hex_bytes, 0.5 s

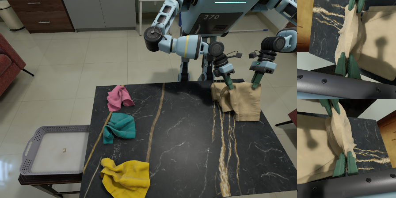R 424 603 513, 47 67 -57, -3 -64 -77, 7. L 545 601 520, -26 75 -61, 2 64 77, 7. Base. Camera 1471, 1 81 58, 100 -1 0

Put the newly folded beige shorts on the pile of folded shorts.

7E65DE7BD7A47F67C7F4383DA297CD8577F3820F67800800800
